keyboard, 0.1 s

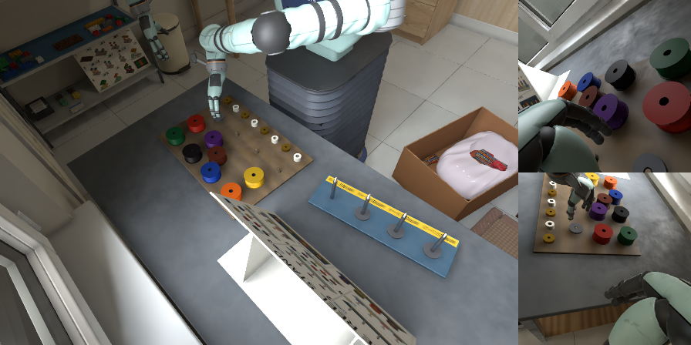R -363 599 1020, 30 89 33, 2 34 -94, 81, tips 13 -10 103, 18 89 104, 3 90 105. L -181 693 787, 1 100 -1, 3 1 100, 50, tips 13 -8 105, 20 -70 105, 5 -71 105. Base. Camera 1500, -6 80 60, 100 7 0

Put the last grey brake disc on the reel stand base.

L> a1 f5 w4 x1
